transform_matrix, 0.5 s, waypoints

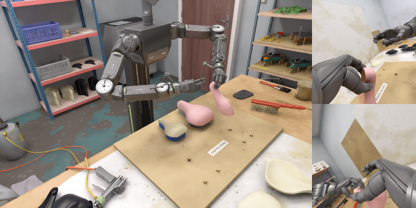R 499 -91 356, 2 100 -9, 97 0 26, 58, tips 13 4 104, 20 74 105, 5 74 105, -9 34 55, -18 33 50. L 544 14 289, 12 -56 -82, -69 55 -47, 27, tips 13 -17 104, 20 -55 106, 5 -58 105, -9 -35 48, -18 -34 43. Base. Camera 1064 -960 831, -62 60 -51, 72 69 -6
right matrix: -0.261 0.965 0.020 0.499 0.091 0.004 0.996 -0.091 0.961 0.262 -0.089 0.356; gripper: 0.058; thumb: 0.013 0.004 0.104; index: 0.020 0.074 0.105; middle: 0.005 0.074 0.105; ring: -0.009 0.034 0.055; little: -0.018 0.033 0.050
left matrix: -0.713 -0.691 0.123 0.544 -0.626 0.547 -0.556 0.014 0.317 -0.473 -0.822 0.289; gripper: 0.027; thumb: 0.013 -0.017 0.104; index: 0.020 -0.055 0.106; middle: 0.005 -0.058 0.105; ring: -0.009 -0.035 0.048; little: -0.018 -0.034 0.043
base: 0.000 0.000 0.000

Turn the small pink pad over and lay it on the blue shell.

right matrix: -0.259 0.965 0.024 0.500 0.090 -0.001 0.996 -0.090 0.962 0.261 -0.086 0.356; middle: 0.005 0.075 0.105; little: -0.017 0.033 0.049
left matrix: -0.326 -0.938 0.115 0.501 -0.584 0.104 -0.805 0.001 0.744 -0.330 -0.582 0.369; gripper: 0.012; thumb: 0.014 -0.030 0.102; index: 0.019 -0.048 0.104; middle: 0.005 -0.052 0.103; ring: -0.008 -0.035 0.048; little: -0.017 -0.034 0.044
